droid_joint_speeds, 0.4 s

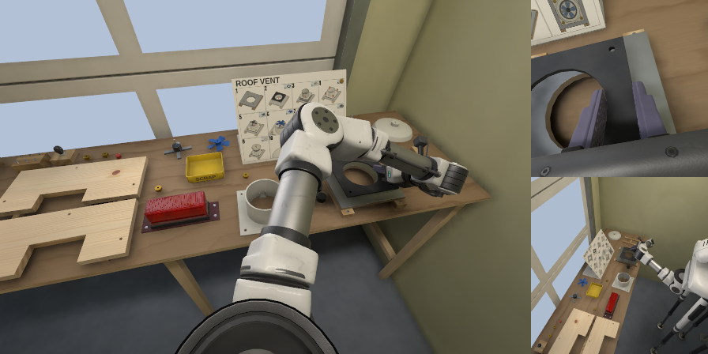R joints 14 102 115 89 -54 -86 63, 744 -432 85, 79 9 -61, 12 -99 0, 28. Torso joints 664. Base. Camera 250 -7 606, 68 -6 -73, -9 -100 0

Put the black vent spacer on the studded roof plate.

[0.05, -0.07, 0.02, -0.17, 0.03, 0.07, 0.07, 1.00, 0.000, 0.000, 0.000, 0.000]
